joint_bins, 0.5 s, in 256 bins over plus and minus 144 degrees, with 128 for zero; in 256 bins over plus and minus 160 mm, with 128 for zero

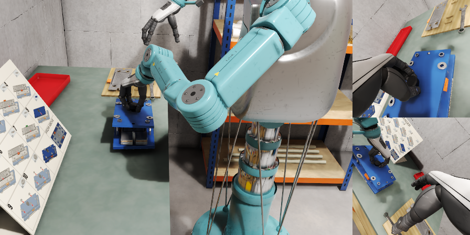R joints 91 53 -87 137 57 -72 60, 397 -131 257, 0 0 -100, 89 47 0, 96, tips 15 -12 123, 21 106 124, 4 106 125. L joints 48 38 -66 114 31 -68 41, 453 100 98, 0 0 -100, -88 47 0, 18, tips 15 -30 124, 23 -64 126, 5 -62 125. Torso joints 376. Base. Camera 233 1105 635, 7 -87 -49, -99 -11 5

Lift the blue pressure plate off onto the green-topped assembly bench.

128 128 128 128 128 128 128 255 128 128 128 128 128 128 128 128 128 133 128 131 132 134 121 128 9 128 128 128 128 128 128 128 128 128 128 128 128 128
